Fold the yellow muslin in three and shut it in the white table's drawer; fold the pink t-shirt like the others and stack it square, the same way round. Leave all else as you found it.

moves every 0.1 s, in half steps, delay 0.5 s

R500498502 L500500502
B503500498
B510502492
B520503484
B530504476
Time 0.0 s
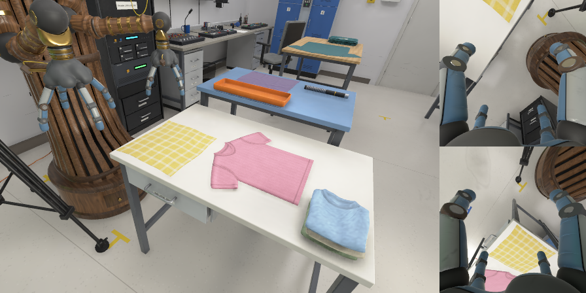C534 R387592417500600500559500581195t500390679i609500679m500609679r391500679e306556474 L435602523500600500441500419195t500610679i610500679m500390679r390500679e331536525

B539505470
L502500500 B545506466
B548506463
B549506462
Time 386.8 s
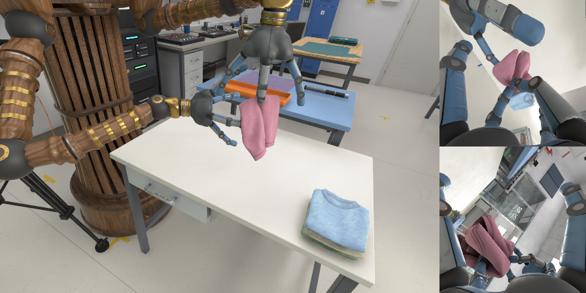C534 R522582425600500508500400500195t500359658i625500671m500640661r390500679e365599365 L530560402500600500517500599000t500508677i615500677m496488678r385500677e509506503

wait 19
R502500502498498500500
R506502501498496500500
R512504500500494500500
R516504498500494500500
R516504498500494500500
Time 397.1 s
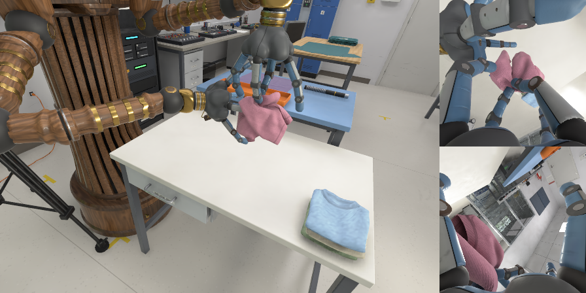C534 R532576427596507525503402519195t500359658i625500671m500640661r390499679e376569353 L529560402500600500552500585000t500508677i560500679m495488678r385500677e509508503

Lm500493500
Lm500493500
Lm500493501
hold
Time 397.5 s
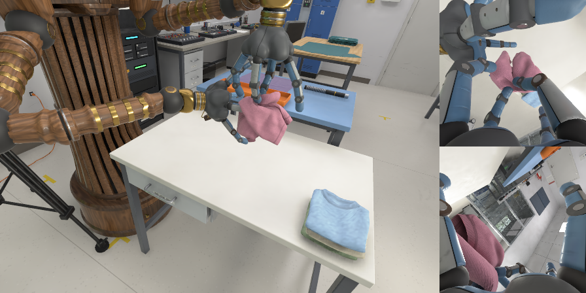C534 R532576427596507525503402519195t500359658i625500671m500640661r390499679e376569353 L529560402500600500552500585010t500514677i560500679m499485678r385500677e509508503

hold
Lm500499500
hold
hold
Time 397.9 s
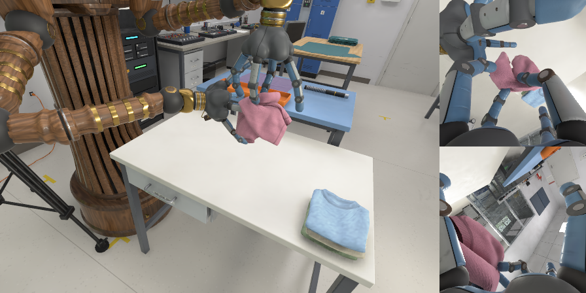C534 R532576427596507525503402519195t500359658i625500671m500640661r390499679e376569353 L529560402500600500552500585030t500527679i560500679m500477678r385500677e509508503

hold
hold
hold
hold
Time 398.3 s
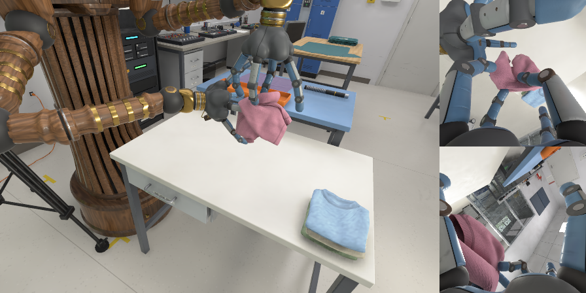C534 R532576427596507525503402519195t500359658i625500671m500640661r390499679e376569353 L529560402500600500552500585035t500527679i560500679m500473679r385500677e509508503

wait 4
L498492502
L498482502e492492487
L498472502e489484491
L498464502
L500460502500500498500
L501462504
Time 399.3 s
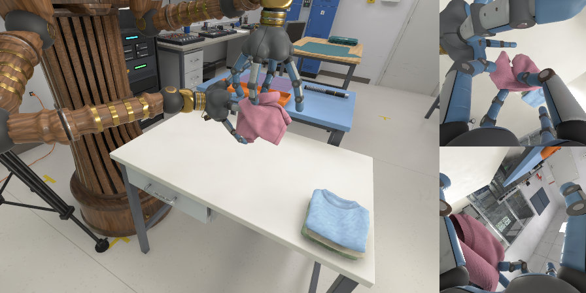C534 R532576427596507525503402519195t500359658i625500671m500640661r390499679e376569353 L529560402500600500552500585035t500527679i560500679m500473679r385500677e509508503

L501462504499500494500
L505462505499500490500
L507462507499500490500
L511464507499500490500
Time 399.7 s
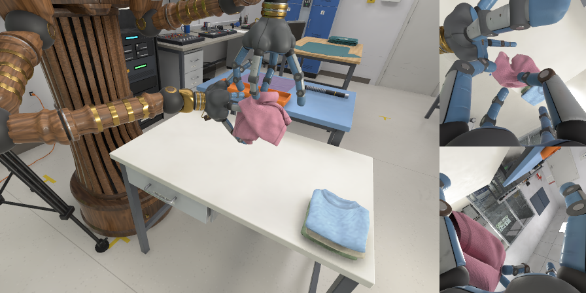C534 R532576427596507525503402519195t500359658i625500671m500640661r390500679e376569353 L529555402500600500552500586035t500527679i560500679m500473679r385500677e508504503

L513464506497500490500e492478499
L513466508497500490500
L511472509499500492500
L507480505
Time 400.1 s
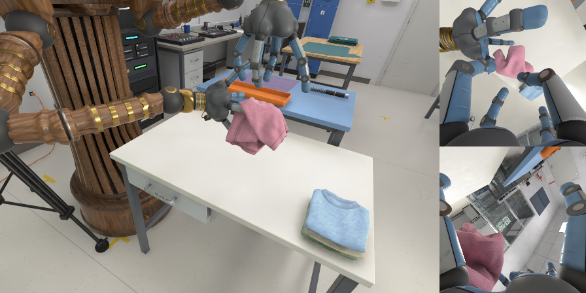C534 R532576427596507525503402519195t500359658i625500671m500640661r390500679e376569353 L530547402504600499552498585035t500527679i560500679m500473679r385500677e506500503

L502490502500500498500
hold
hold
hold
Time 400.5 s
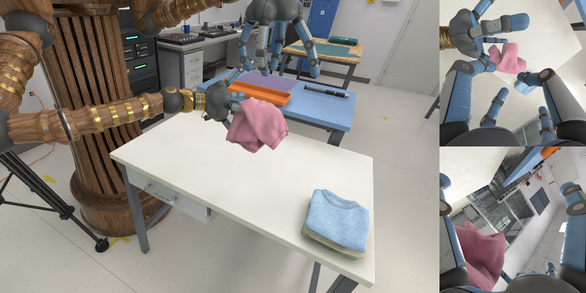C534 R532576427596507525503402519195t500359658i625500671m500640661r390500679e376569353 L534539403512599498552496585035t500527679i560500679m500473679r385500677e505495504

hold
hold
hold
L510498511498502502500
